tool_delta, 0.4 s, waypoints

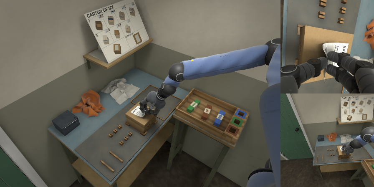R 34 833 781, -40 88 25, -74 -47 48, 0, tips 0 -10 175, 15 8 177, -15 7 177. Base. Camera 988, 0 67 75, 100 0 0

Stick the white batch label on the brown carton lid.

R500501501506499501500t500506498i500494497m500495498 B500500500
